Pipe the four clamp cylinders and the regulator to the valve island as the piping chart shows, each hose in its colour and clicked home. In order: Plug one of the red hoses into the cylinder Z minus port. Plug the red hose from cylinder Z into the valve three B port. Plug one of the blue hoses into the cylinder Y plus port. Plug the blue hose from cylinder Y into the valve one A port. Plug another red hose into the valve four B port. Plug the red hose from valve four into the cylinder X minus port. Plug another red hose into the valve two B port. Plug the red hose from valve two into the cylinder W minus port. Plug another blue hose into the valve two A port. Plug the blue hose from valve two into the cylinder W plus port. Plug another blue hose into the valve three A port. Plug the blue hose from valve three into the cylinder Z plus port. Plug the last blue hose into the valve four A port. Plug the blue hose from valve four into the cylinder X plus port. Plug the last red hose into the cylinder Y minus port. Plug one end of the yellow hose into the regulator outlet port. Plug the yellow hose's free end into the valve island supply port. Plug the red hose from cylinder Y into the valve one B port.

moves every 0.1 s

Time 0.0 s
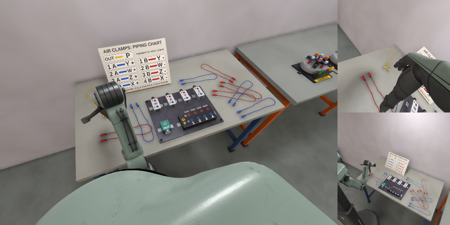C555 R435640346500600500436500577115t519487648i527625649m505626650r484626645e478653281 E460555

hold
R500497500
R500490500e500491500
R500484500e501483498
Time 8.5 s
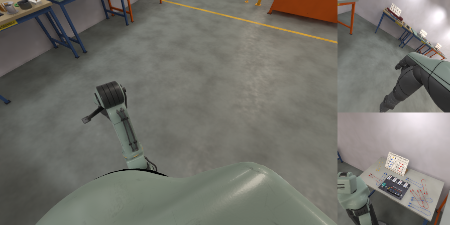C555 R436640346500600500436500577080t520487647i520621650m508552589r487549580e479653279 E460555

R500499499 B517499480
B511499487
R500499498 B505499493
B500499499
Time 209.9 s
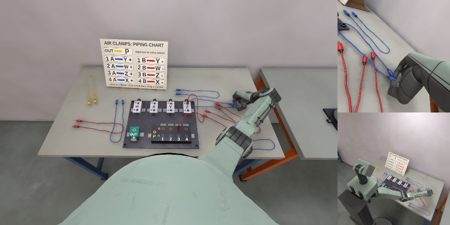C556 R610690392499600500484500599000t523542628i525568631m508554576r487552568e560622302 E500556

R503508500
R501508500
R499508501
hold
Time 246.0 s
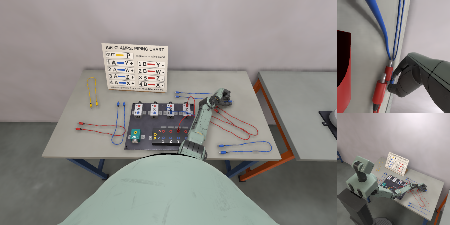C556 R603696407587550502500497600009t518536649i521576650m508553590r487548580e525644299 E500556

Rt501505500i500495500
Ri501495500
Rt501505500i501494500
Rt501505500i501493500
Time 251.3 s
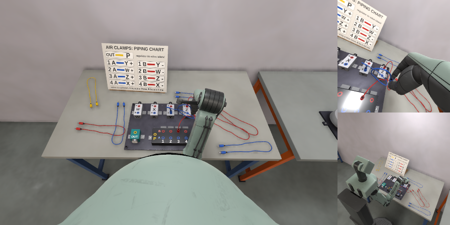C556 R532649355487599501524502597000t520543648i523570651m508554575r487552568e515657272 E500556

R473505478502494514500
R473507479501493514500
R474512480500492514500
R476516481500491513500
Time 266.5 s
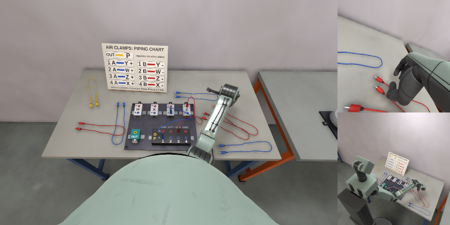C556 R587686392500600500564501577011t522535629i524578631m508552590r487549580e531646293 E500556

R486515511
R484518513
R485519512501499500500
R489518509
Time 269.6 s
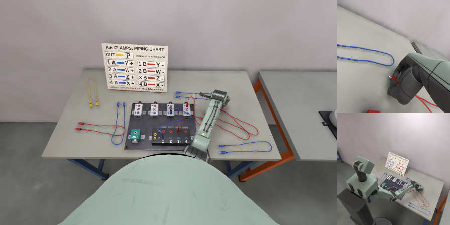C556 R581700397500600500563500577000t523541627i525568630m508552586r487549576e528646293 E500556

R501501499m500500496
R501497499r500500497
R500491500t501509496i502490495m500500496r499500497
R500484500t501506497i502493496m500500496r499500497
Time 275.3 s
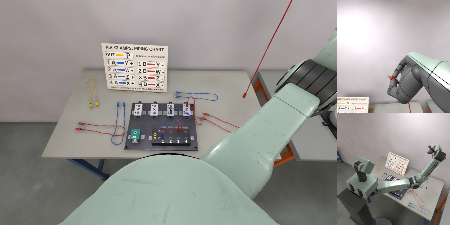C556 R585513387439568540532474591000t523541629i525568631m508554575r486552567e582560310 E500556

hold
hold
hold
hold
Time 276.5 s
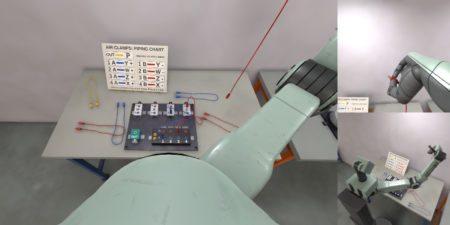C556 R585513387439568540532474591000t523541629i525568631m508554575r486552567e582560310 E500556

hold
hold
hold
hold
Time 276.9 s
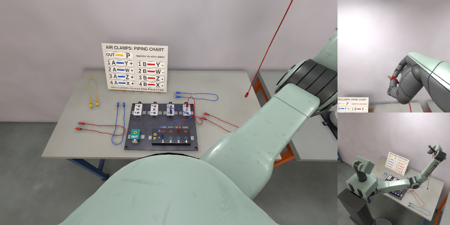C556 R585513387439568540532474591000t523541629i525568631m508554575r486552567e582560310 E500556

hold
hold
hold
hold
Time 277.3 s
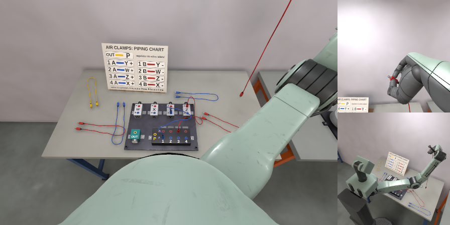C556 R585513387439568540532474591000t523541629i525568631m508554575r486552567e582560310 E500556

hold
hold
hold
hold
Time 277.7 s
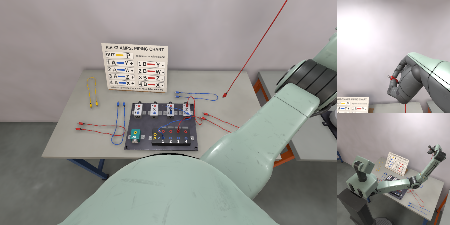C556 R585513387439568540532474591000t523541629i525568631m508554575r486552567e582560310 E500556

hold
hold
hold
hold
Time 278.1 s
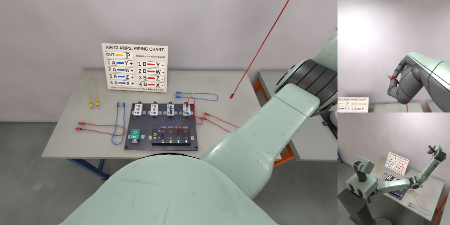C556 R585513387439568540532474591000t523541629i525568631m508554575r486552567e582560310 E500556

hold
hold
hold
R501499501
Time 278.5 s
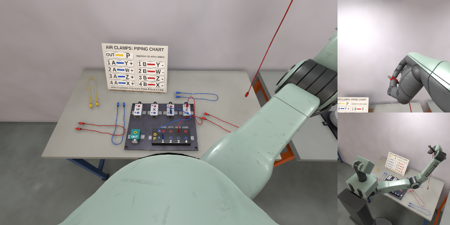C556 R585513387439568540532474591000t523541629i525568631m508554575r486552567e582560310 E500556

R503500503500501500500
R510502508500503500500
R516504512500505500500
R519508515500505500500t501506497m500500501
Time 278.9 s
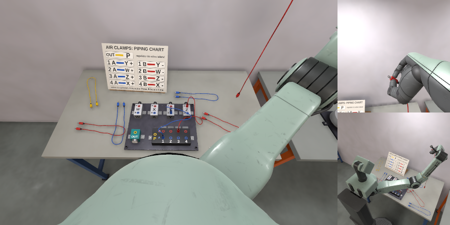C556 R590514392441568543536475590000t523541629i525568631m508554575r486552567e582559310 E500556

R520514515500506500500t501507497i501494497
R519521514500506500500t501508496i501493496
R518527514500506499500t501509496i502492496
R517530514501506499500t501506497i501495497m500500499
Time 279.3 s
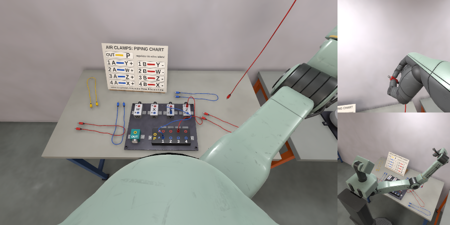C556 R598523398444569547543475587000t523542629i524568631m508554576r486552567e581563310 E500556

R516531514501505500500
R514531513500505500500t500505498i500495498
R511530513500506500500
R507529512500506499500m500500501
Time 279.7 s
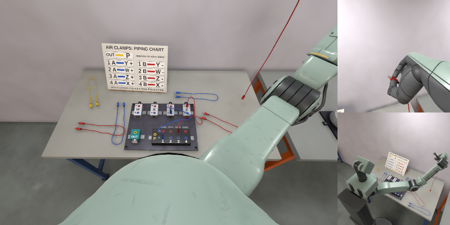C556 R605539405449568552550474582000t523542629i524568631m508554575r486552567e580573311 E500556

R502527511500506499500
R497526508500506500500
R492527506500505500500
R489529505499504499500
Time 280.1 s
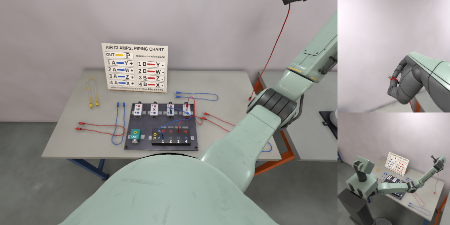C556 R604551408454569556557474578000t523542629i524568632m508554576r486552567e576585312 E500556

R485531503499504499500
R478534500499503499500
R470536497499502499500t501506497
R462536495498503499500t501507497i501493497
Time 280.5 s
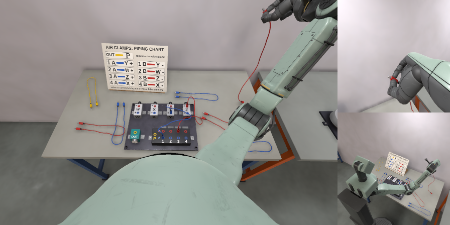C556 R593567408458570558561474575000t523542629i524568632m508554576r486552567e567602312 E500556

R455536494498503499500t501508496i501492496
R451536494498502499500t502509496
R450537494498503500500t502510495i502491495
R450537493497503500500t502511494i502490494
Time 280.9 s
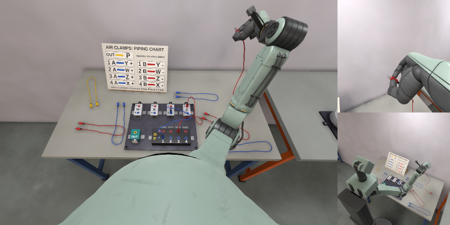C556 R572583405462572559565475572000t523542629i524568632m508554576r486552567e552622310 E500556

R450537493497503499500
R454536492496506498500
R457535491495509498500
R462534489493513498500
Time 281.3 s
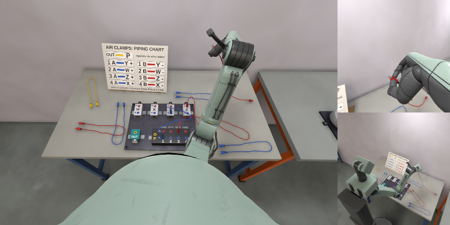C556 R554597402470575559571477567000t523542629i524568631m508554576r486552567e533637305 E500556

R468533487491517497500
R475530487490519497500
R479528487489520498500
R486529487488521499500
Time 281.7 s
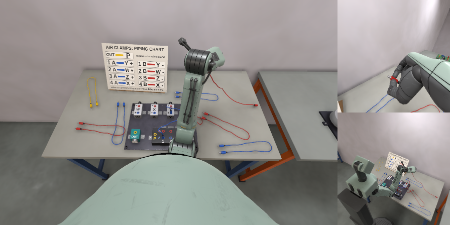C556 R543613394491584553588483544000t523542628i524568631m508554576r486552567e516644302 E500556

R493531487487522499500
R502533488488521499500
R511535489489519500500
R521536490490517501500
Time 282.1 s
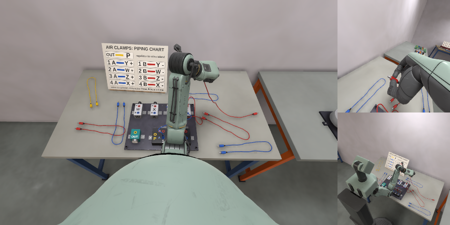C556 R546628388505592539598488517000t523542628i524568631m508554576r486552567e509645300 E500556

R529536491490516501500
R532536491491516502500t501510495i502491495
R532536490492515502500i502490495
R533536490492515502500t501511495i502490494
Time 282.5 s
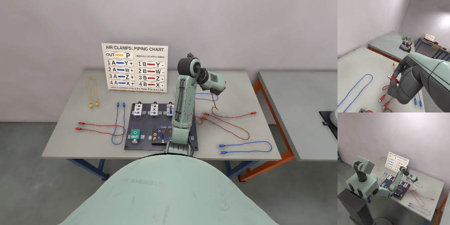C556 R560645383509596525600492495000t523542628i525568631m508554576r486552567e512646299 E500556

R534535490493514503500
R535535489494513503500
R536535488494513503500
R536535488494512503500
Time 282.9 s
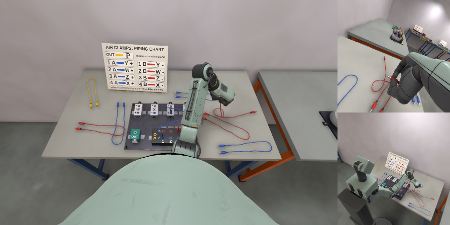C556 R574659379508599514597495477000t523542629i524568631m508554576r486552567e518645300 E500556

R536535488494512503500
R535535488495512504500
R536535489496512504500
R534534491496510503500
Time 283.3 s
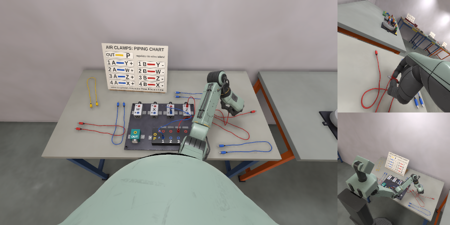C556 R592677372503600504591499458000t523542629i524568631m508554576r486552567e527641302 E500556

R531533496497508503500
R526530502498507502500
R521527507498505501500
R515524511
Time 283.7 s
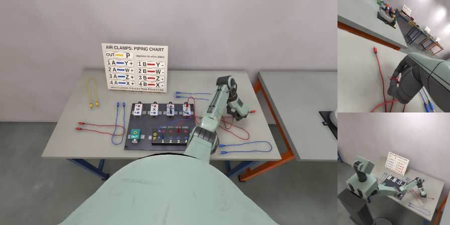C556 R603691373500600499586500449000t523542629i524568631m508554576r486552567e535633308 E500556

R511521513
R506517511501500500500
R503513508
R501509505
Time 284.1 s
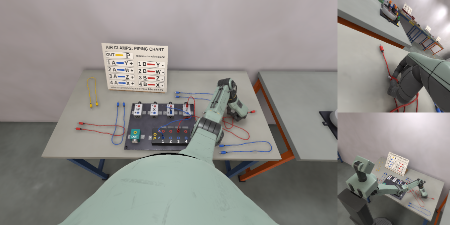C556 R606698377499600499586500449000t523542629i524568631m508554576r486552567e539626314 E500556

R500504502
R499502500t502509495i502491495
Rt500506498i502493497m500500499
Rt499505498i501494497
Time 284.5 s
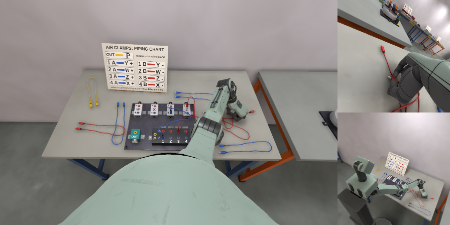C556 R606699378500600500586500449000t523542628i525568631m508554576r486552567e539626314 E500556

hold
Rt500505498
hold
Ri501493497m500500501
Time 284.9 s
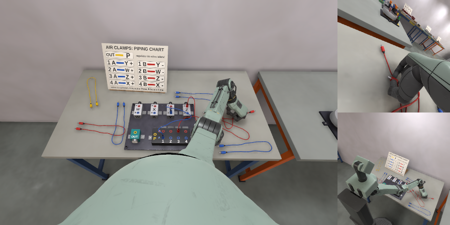C556 R606699378500600500586500449000t522542629i524568631m508554575r486552567e539626314 E500556

Ri501494497
R500499500
R500496500
R499493503500498500500
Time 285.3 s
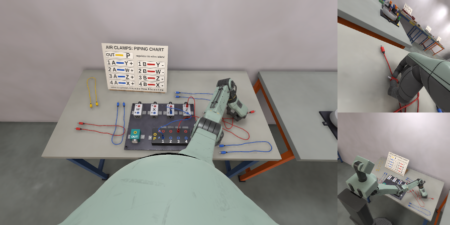C556 R606698377500600500586500449000t522542629i524568632m508554576r486552567e539626314 E500556

R497491507500496500500
R494493512500493500500
R492495517500491500500
R491499519500490500500
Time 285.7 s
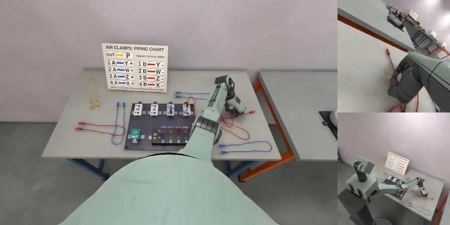C556 R603695384500600500592500460000t522542629i524568632m508554576r486552567e537626315 E500556

R492502518500489500500
R494506513500492500500i501493497
R496508507501496500500
R498507503501498500500
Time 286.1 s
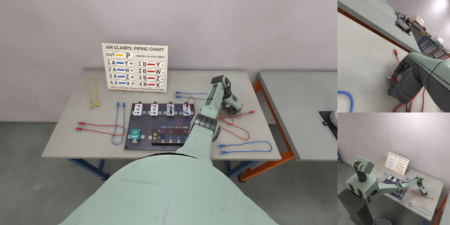C556 R600698389499600500595500470000t522541629i524567632m508554576r486552567e536624317 E500556

R500506501
hold
hold
hold
Rt501503499i501496498
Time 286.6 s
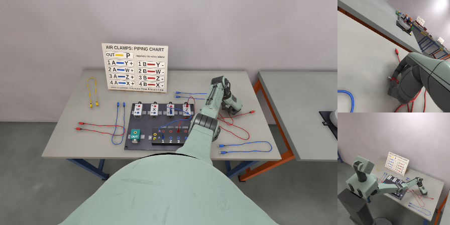C556 R601699389500600500595500470000t522541629i524567632m508554576r486552567e536624317 E500556

Rt500501500i500499500
Rt500499500i500501500
hold
Rt500499500i500501500
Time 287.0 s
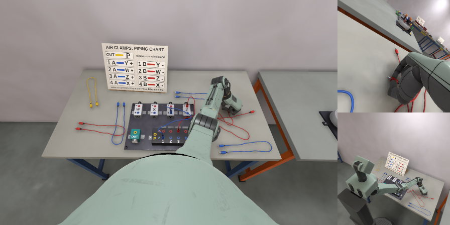C556 R601699389500600500595500470002t522540629i524568632m508554576r486552567e536624317 E500556

Rt500498500i500501500
Rt500495500i499505500
Rt501491500i499511499m500499505r500498505
Rt501491501i499511498m500498509r500497508
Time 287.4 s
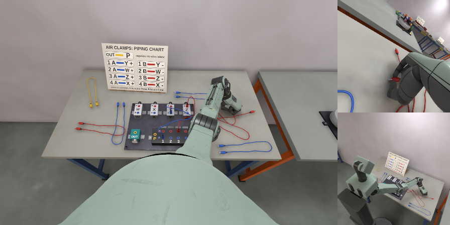C556 R600699389499600500595500470009t522535629i524574632m508554577r487551568e536624317 E500556

Rt500496500i499506499m500498509r500497508
Rt499500500m500500507r500499507
Rt500503499i500499500m500500505r500500505
hold
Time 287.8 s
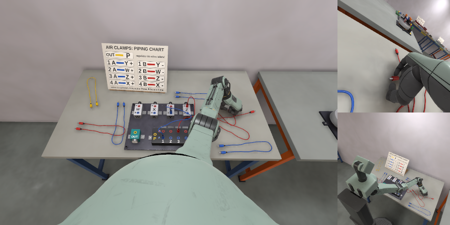C556 R601699389500600500595500470015t522532629i523580631m508552587r487548578e536624317 E500556

Rm500500502r500500502
hold
hold
R500498500
R500494500
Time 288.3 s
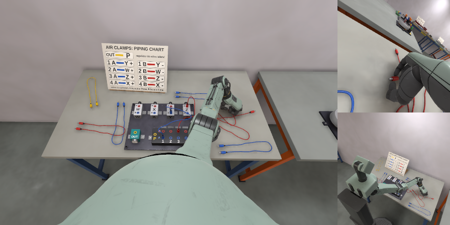C556 R601699389500600500595500470013t523534628i523579631m508552589r487548580e536624317 E500556

R499488498
R498480496
R497476493
R497475490
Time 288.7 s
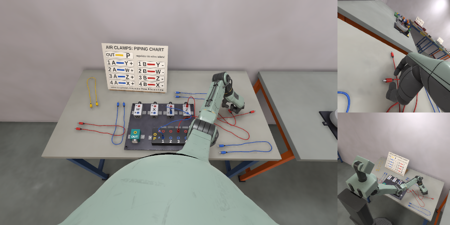C556 R600689387500600500595500470013t523534628i523579631m508552589r487548580e534628314 E500556

R497479489
R498485492
R499491496
R499496498
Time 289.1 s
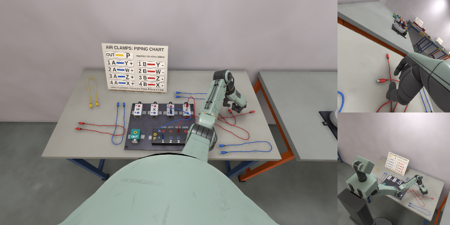C556 R599683384500600500595500470013t523534628i523579631m508552589r487548580e533632310 E500556

hold
R500500500
hold
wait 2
Rt500498504i499503505
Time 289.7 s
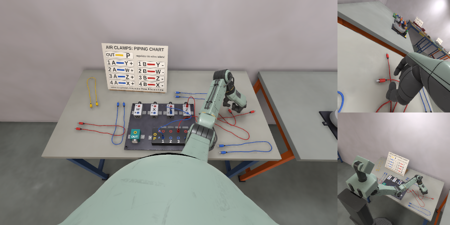C556 R599683384500600500595500470013t523534628i523579631m508552589r487548580e533632310 E500556

Rt500488514i497515515
Rt500472520i496532519
Rt500464516i498537512
Rt499467506i500529502
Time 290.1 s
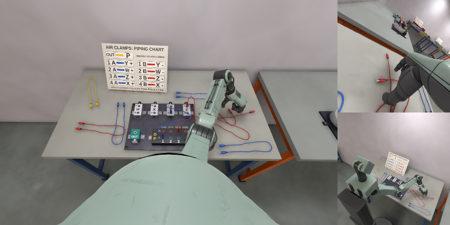C556 R599683384500600500595500470063t523502650i519616650m508552589r487548580e533632310 E500556

Rt497481499
Rt497490498
hold
hold
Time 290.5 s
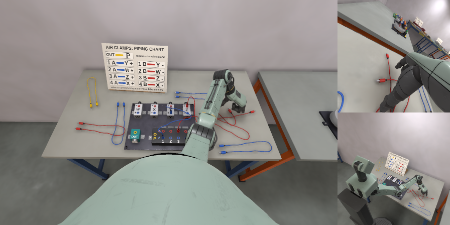C556 R599683384500600500595500470082t520487648i520625648m508552589r487548580e533632310 E500556

R501500500500498500500t500505501i500494501
R503500500499495500500t500509501i500490501
R505499501499491500500t500511501i500488501
R507498501499487500500t500511500i500490500
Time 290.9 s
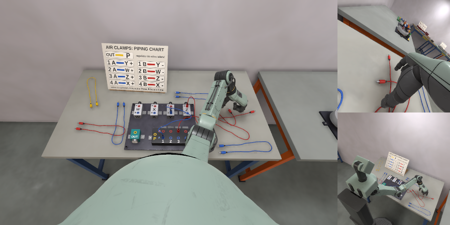C556 R600683384500600498598500480066t520497649i520613650m508552589r487548580e533633309 E500556

R508499501498483500500t500511500i500490500
R510498502497479500500t500511500i500490500
R511498502497477499500t500511500i500489500
R512498501497476499500t500511500i500489500
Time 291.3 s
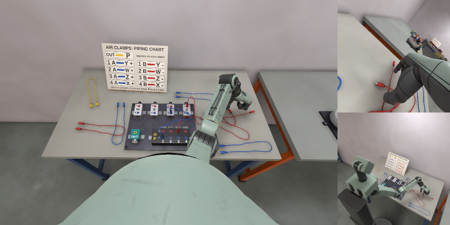C556 R605682384501600493599499513046t520511649i520600650m508552589r487548580e535636305 E500556

R512498501497476499500t500511500i500489500
R513497501497476499500t500510500i500489500
R514496502498476498500t500509500i500489500
R516494502498476498500t500509500i501489500
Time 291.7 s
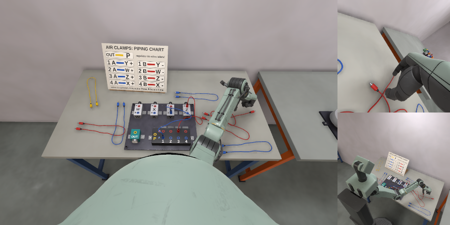C556 R611681385507599490587499549028t520522649i520587650m508552589r487548580e538638301 E500556

R517493502498476498500t500510500i501489500
R519492502498476498500t500510500i500496500
R521494501498476498500t500509500i500496500
R521496501499476497500t500504500i500497500
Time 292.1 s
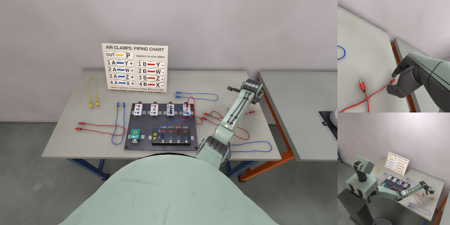C556 R621678386514598490563499578013t520534649i521579650m508552589r487548580e544636299 E500556

R519498501499476497500t500500499i500499500
R518499501499476497500t500505499i500495499m500500499r500500499
R517500501500476497500t500501500i500499500m500500501r500500501
R517502500500476497500t500503499i500497499m500501500r500500499
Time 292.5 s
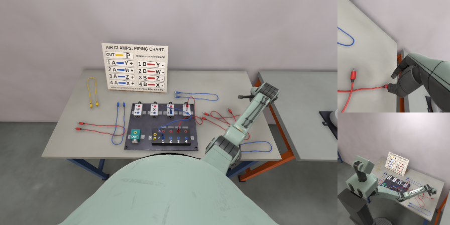C556 R628677386522597494534498594008t520536648i521576649m508552589r487548579e552633297 E500556

R517500500500476497500t500508498i501491498m500500497r500500497
R516500500500476497500t500501500i500499500m500500501r500500499
R515499500501476497500t500506499i500495499m500500499r500500499
R514498499501478497500t500495502i499506502m500500502r500500502
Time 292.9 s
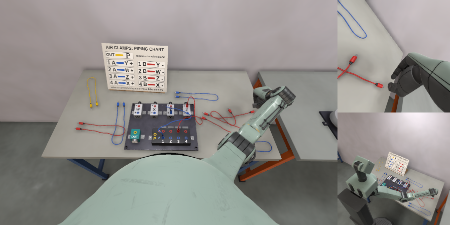C556 R636677387528596504493497600002t520541647i521571649m508552588r487548578e562625297 E500556

R512497499501482498500
R509498499501486499500
R506499500500490499500
R504499500500493499500
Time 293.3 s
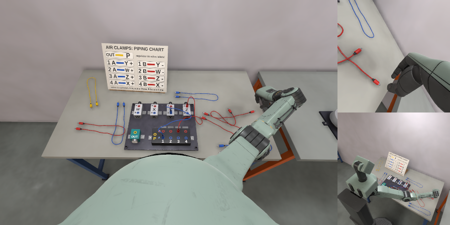C556 R640677387529595510474497596009t520536649i521576650m508552589r487548579e569616299 E500556

hold
hold
hold
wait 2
R499503500501500497500
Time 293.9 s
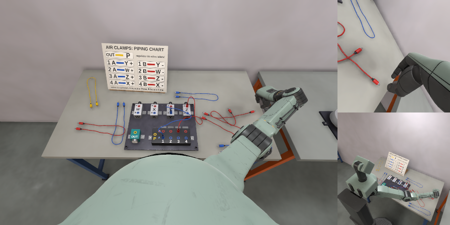C556 R640676387529595511472497596009t520536649i521576650m508552589r487548579e571614299 E500556

R497506499502500494500
R494510498503500489500
R492514498504500483500
R490518498506501480500
